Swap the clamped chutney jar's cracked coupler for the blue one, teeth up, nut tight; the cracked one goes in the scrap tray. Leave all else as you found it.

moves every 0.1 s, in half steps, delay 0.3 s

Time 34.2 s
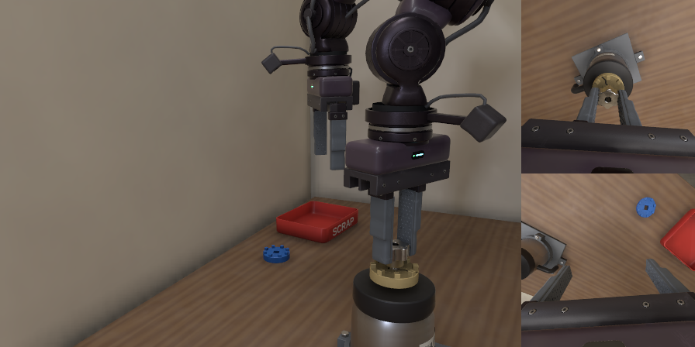C514 R525537423500600500493500600110e593447448 L534552364500600500429500430028e551462294

L503494498500388500500e499502503
L503494498502386499500e502496503
L503494498500386500500e502498503
L503494498500388500500e502498503
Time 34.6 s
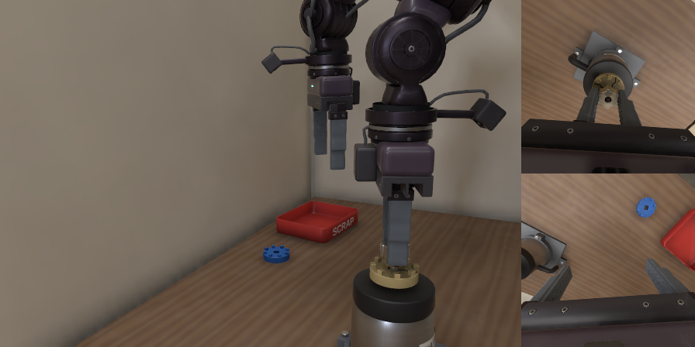C514 R525537423500600500493500600110e593447448 L534552364500600500508500400028e551461294

L503494498502388499500e501500502
L503494498502388499500e499502503
L503494498500388500500e501498502
L503494498500388500500e499504503
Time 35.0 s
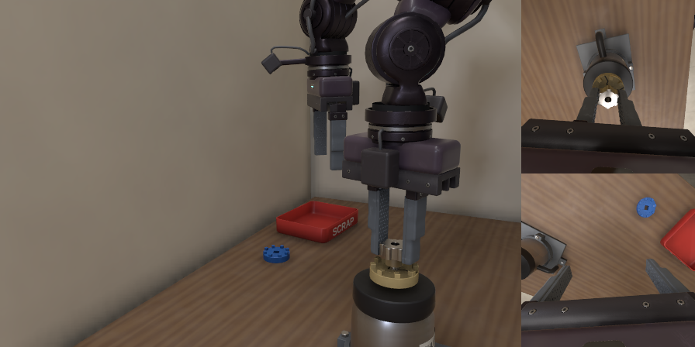C514 R525537423500600500493500600110e593447448 L534552364500600500582500442028e551461294

L503494498502386499500e500502500
L503494498502386499500e504494502
L502494499500388500500
L502494499500388500500e493516500
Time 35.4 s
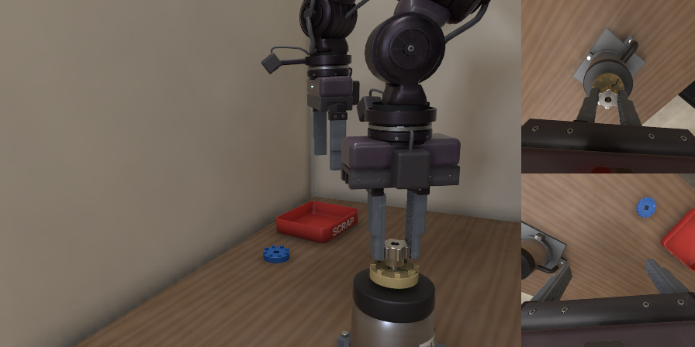C514 R525537423500600500493500600110e593447448 L534552364500600500597500525028e551461294

L502498496500388500500e497508499
L502498496500414500500
L503498498500460500500
hold
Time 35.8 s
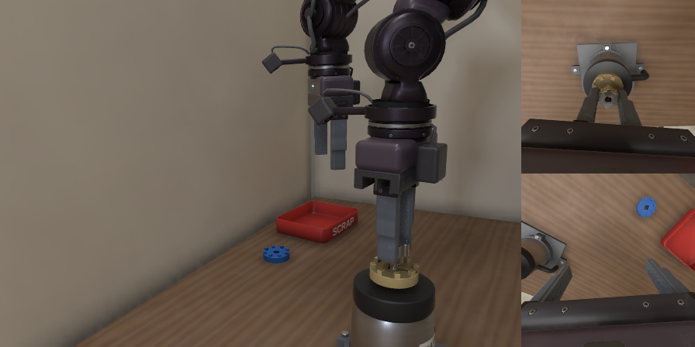C514 R525537423500600500493500600110e593447448 L534551364500600500543500590028e550463294

hold
hold
hold
hold
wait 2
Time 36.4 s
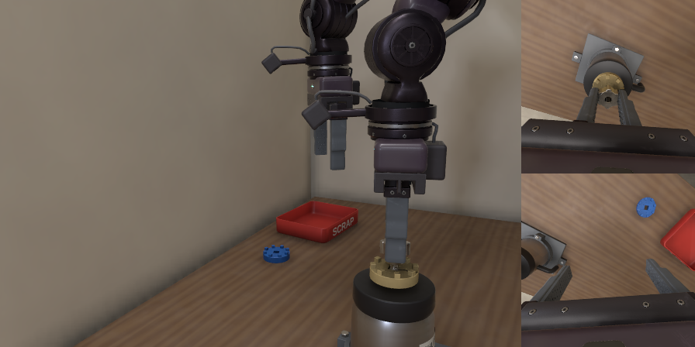C514 R525537423500600500493500600110e593447448 L534551364500600500527500596028e550464293

L503486498
L502472496
L501460495e510476497
R504498495500500500460 L494454490e516464495
R505500478500498500500 L471460471500506500500e512468486
R509504457500494500500 L449474451500512500500e505482474
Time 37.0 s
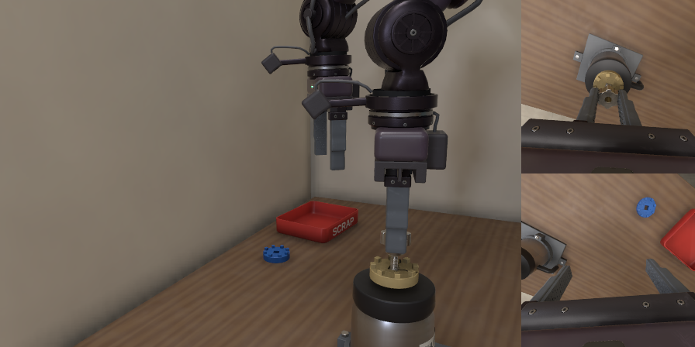C514 R525537423500600500493500600110e593447448 L534546364500600500527500596028e551461293

R513506436500492500500 L435486439500514500500e500490469
R512508420500492500500 L430492435500514500500e506484475
R516510411500490500500 L430492435500514500500e512478481
R519510407500488500500 L431492436501514502500e506488487
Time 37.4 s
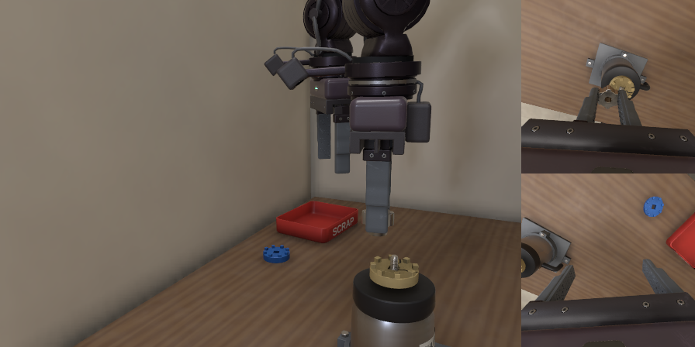C514 R526538414500600500489500599086e591446446 L524540355500600500534500594028e552455287

R520510406500488500500e453494472 L431492436499514503500e500498488
R518510405498488501500e442514481 L433494435498514501500e500502496
R518514405498488501500e433526482 L435496439500514500500e496508500
R517518408498490501500e430522470 L440496447501514502500e492512502
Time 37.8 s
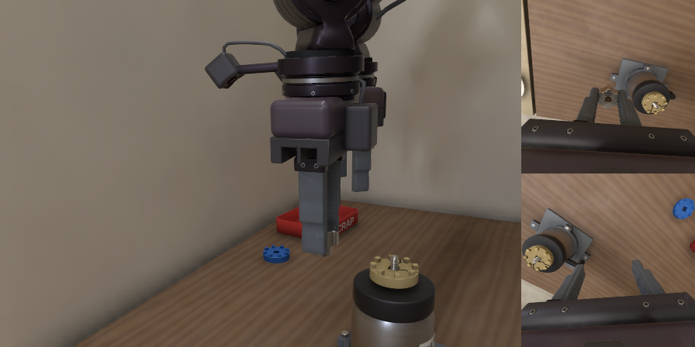C514 R529541394500600501481499598070e582444440 L507539341500600500544500590028e554452282

R517518412498490501500e433520463 L455496457501510502500
R515518421500490500500e437524461 L471494468498506501500
R514516438500492500500e448526468 L487496482
R509512457497494499500
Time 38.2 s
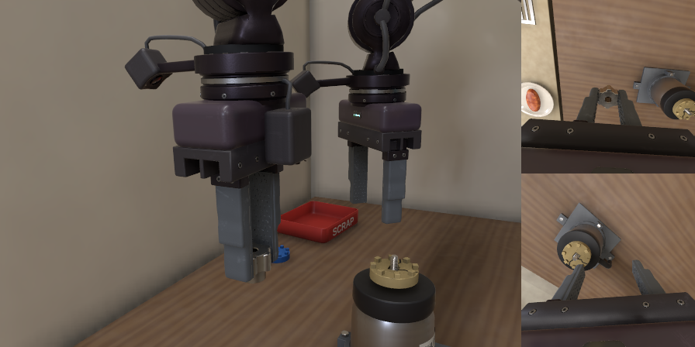C514 R532545374500600501473499596070e568448434 L494538329500600500553500585028e553453281

R505506478
hold
R503498498
hold
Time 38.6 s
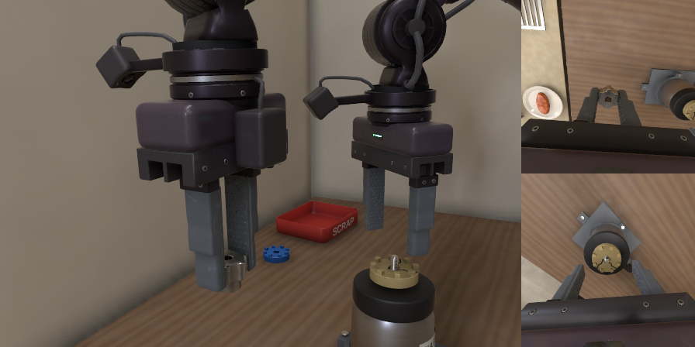C514 R534548364500600500469500595070e560451429 L491538327500600499554501584028e553454282

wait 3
R503498498
hold
hold
R502514496
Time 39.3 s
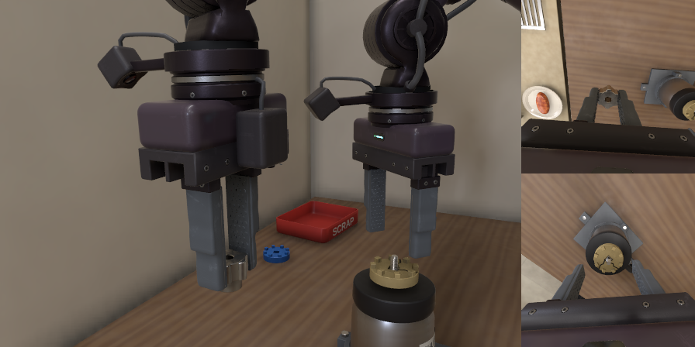C514 R534548364500600500469501595070e560451429 L492538327500600499554501584028e553454282

R501530497
R502534499
R502530499
R502526499
R503520498501500502500 L503498498
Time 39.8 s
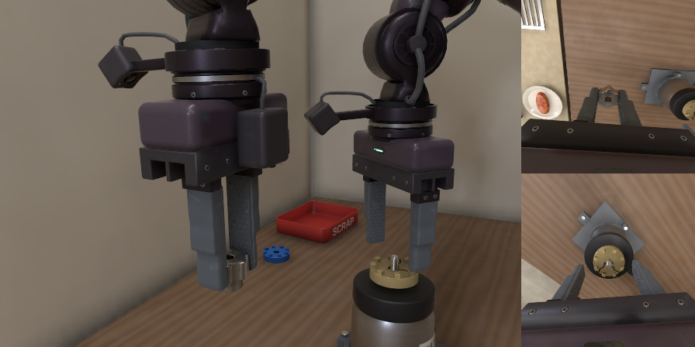C514 R534553364500600500469500595070e558453428 L492538327500600499554501584028e553454282

R503510498
hold
hold
R502498499500500500460
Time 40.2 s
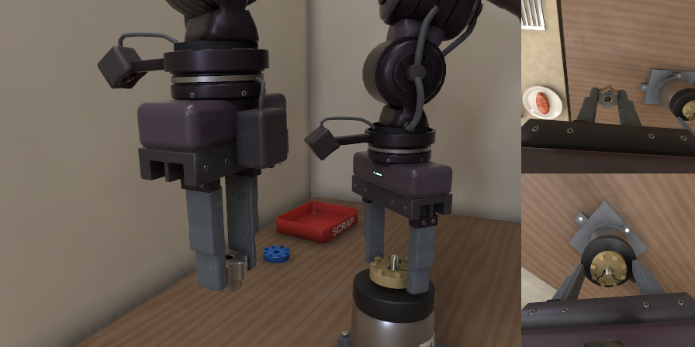C514 R534558364500600500468500595070e556455427 L491538327500600499554501584028e553454282

R503498498500500500460
R503498498500500500460
hold
R502498499500500500460
R503498498500500500490
R503498498500500500490
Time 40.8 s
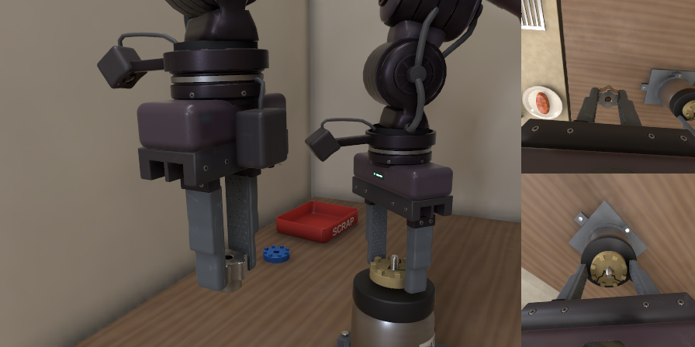C514 R534558364500600500468500595051e556455427 L491538327500600499554501584028e553454282

R503498498500500500490
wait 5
R502484499
R502468499
R503452501
R503446510e521486515
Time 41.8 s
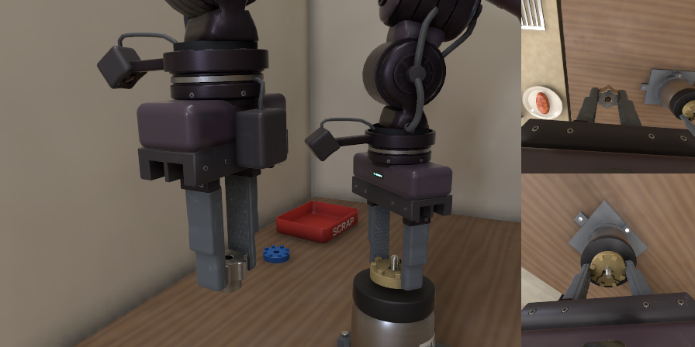C514 R534557364500600500468500595050e557454427 L491538327500600499554501584028e553454282

R501460544e533500539
R498478578e546512561
R500492596e553524568
R500500600e557520559
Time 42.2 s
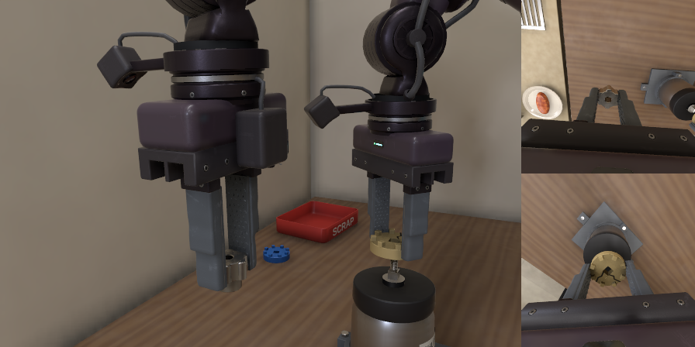C514 R534547366500600500468500595050e563452433 L492538327500600500554500584028e553454282

R500508600e562506544
R498512597e562496533
R497516595e554502528
R496520598e548506525
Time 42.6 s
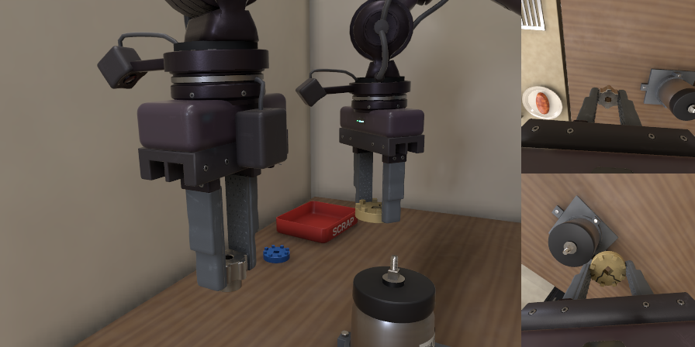C514 R533546388500600499468501595050e578456447 L491538327500600499554501584028e553454282

R497524600e542514524
R497528600e539508518
R497528600e532510514
R498526597e525518515
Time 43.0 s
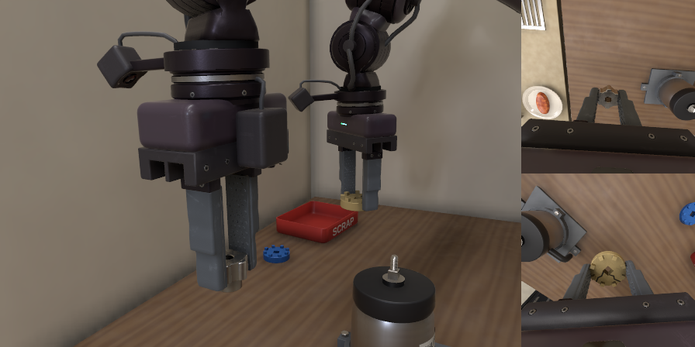C514 R533551410501600499468501595050e590458454 L492538327500600500554500584028e553454282

R498528597e520520514
R499528599e515516510
R499528599e509510506
R498528597e500508504
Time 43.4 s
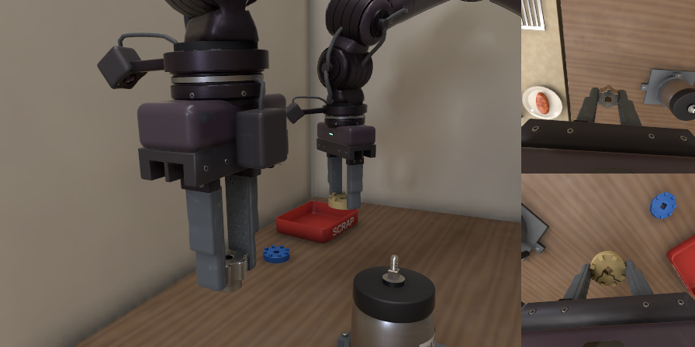C514 R532558432500600499468501595050e597463458 L491538327500600499554501584028e553454282

R499528599e496514505
R498528597e494526509
R500526596
R500526593
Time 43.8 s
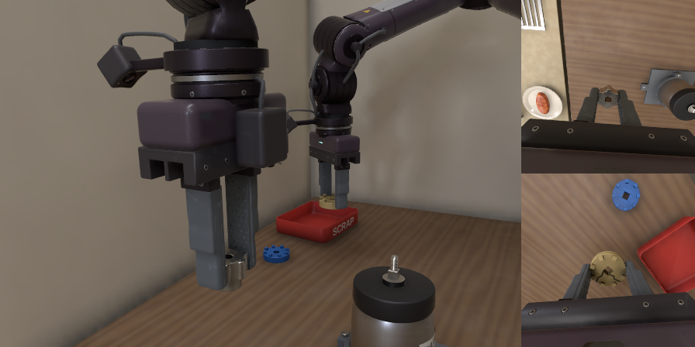C514 R531565454500600499468501595050e599465459 L491538327500600499554501584028e553454282

R498526590
R500524582
R502516564 L502498496502502499500
R501510544
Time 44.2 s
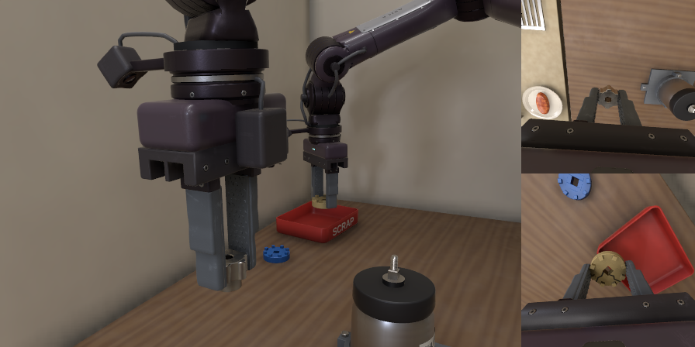C514 R530572476501600499468501595050e595471461 L491538327500600499554501584028e553454282

R502504522
hold
hold
hold
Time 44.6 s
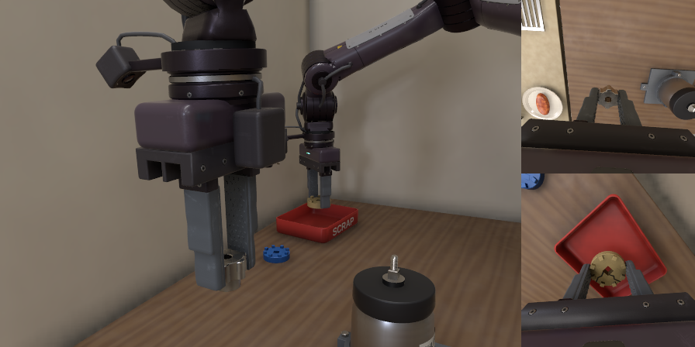C514 R529576489501600500468501595050e591473460 L491538327500600500554500584028e553454281

hold
hold
R507496496
hold
hold
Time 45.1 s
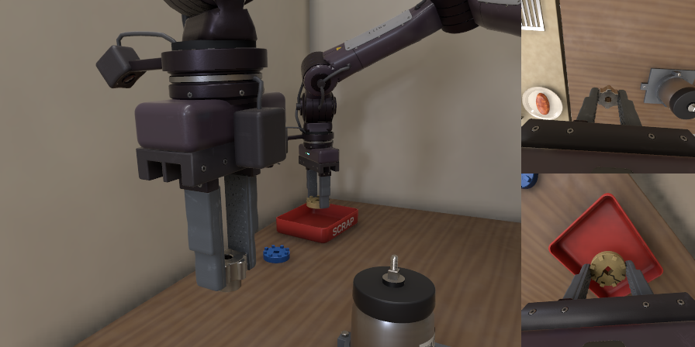C514 R529576489500600500468500595050e591473460 L491538327500600500554500584028e553454281

R505496497
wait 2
R505516497
R505534497
R506542499
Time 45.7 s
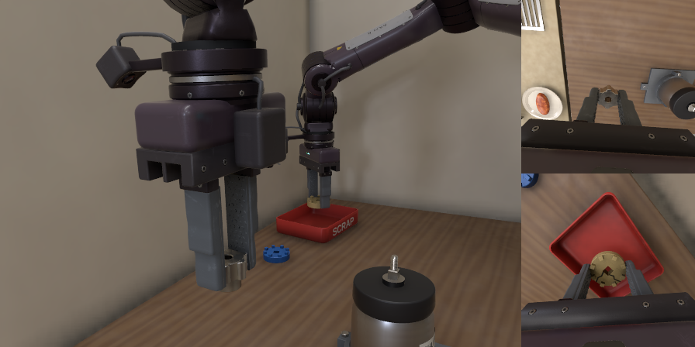C514 R529576489500600500468500595050e592473460 L491538327500600500554500584028e553454281

R503538498
R503530498
R503522498501500502516
hold
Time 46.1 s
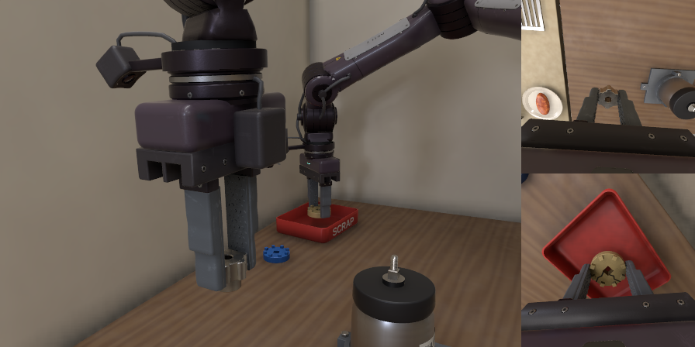C514 R530584489501600500468500595050e589477461 L491538327500600500554500584028e553454281

R505500497
R505496497
hold
hold
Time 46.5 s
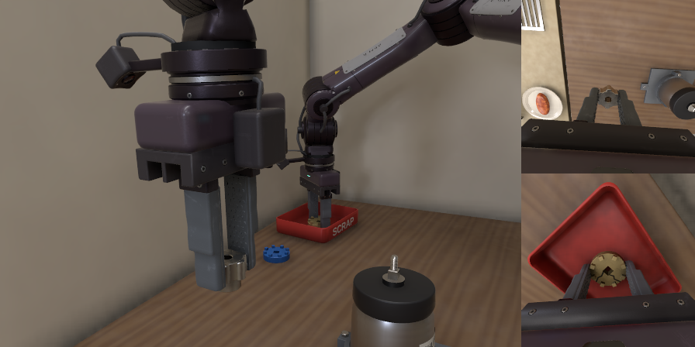C514 R529588489500600500468500595050e588478461 L491538327500600500554500584028e553454281

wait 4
R503496498
hold
R503494498
hold
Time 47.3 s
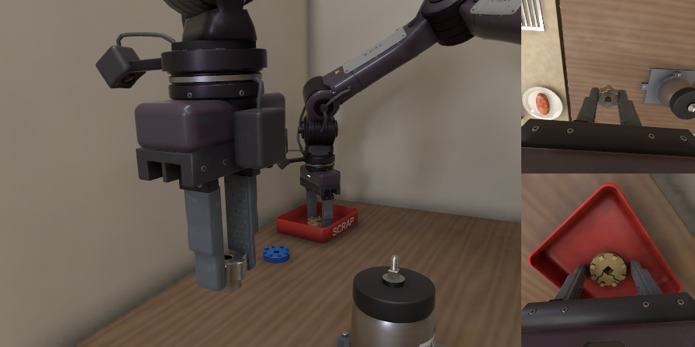C514 R529588489500600500468500595066e588478461 L491538327500600500554500584028e553454281

hold
R505474497
R501450495
R491440477500492500500
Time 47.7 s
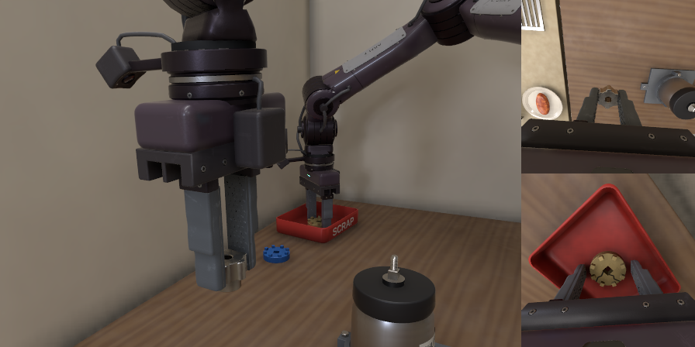C514 R529588489500600500468500595066e588478461 L491538327500600500554500584028e553454281

R478446455500484500507
R463468431500476500500
R451492415500468500500
R446502411500466500500
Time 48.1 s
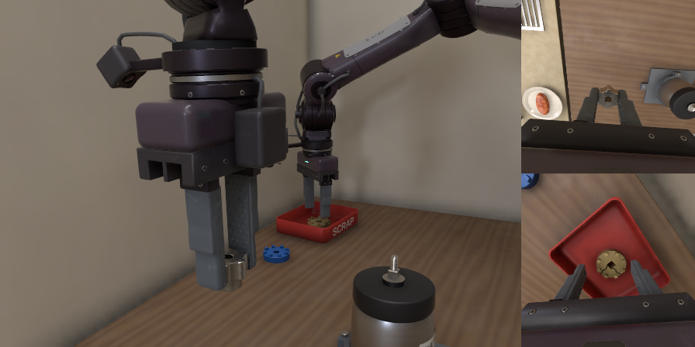C514 R526577484500600500463500593066e590473460 L492538327500600500554500584028e553454281

R446502411500466500500
R449502412500466500500
R453500418498470501500 L506498499
R463500436498476501500
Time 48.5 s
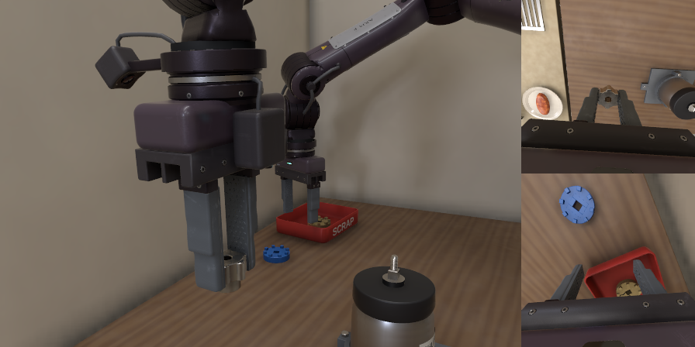C514 R514577465500600500440500580073e579468454 L491538327500600500554500584028e553454282

R475500454500482500500
R489498474
hold
R502496499499500503500
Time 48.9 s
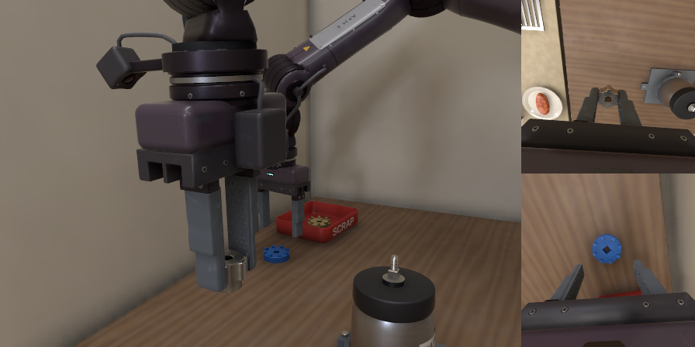C514 R505578451501600500426500567073e569466448 L491538327500600500554500584028e553454281

hold
R503500501
R500516500
R497534499
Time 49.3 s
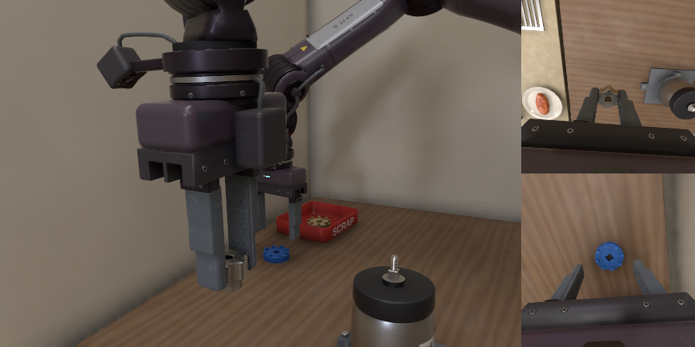C514 R504578450500600500425500567073e569466448 L492538327500600500554500584028e553454282

R500538500
R502536499
R502528499
R502520499
